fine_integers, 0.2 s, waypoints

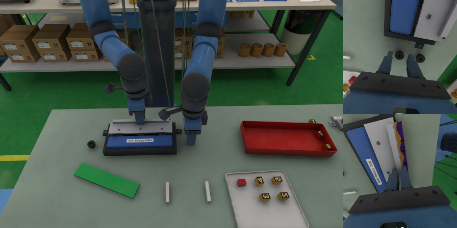R 400 -43 61, 0 0 -100, -100 -3 0, 11. L 460 128 41, 0 0 -100, -100 -2 0, 40. Base. Camera 889 68 631, -67 0 -74, 0 100 0
40026,-4329,6060,22515,-21881,45,1139,46012,12844,4090,-22445,21981,-12,4002,0,0,0

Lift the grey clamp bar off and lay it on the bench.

39841,-4865,7883,22576,-21861,59,5,45867,12182,6551,-22479,21918,-18,6002,34,-4,2
